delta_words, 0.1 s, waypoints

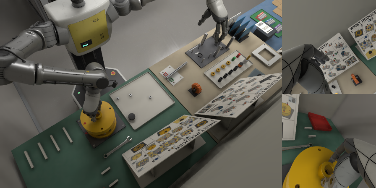R -181 879 342, 0 100 0, -28 0 -96, 22, tips 14 25 134, 16 76 135, 7 48 68, -12 47 60. L 334 620 655, 0 100 0, -60 0 80, 104, tips 9 10 133, 25 -112 135, 7 -113 135, -11 -113 131. Base. Camera 1025, 4 88 46, 100 -4 0

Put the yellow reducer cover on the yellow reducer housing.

R down 6 away 2 ccw 1 tipright 1 close 15t503543483i508454479m500499500r500499500 L right 1 away 1 tipaway 0 B501500500
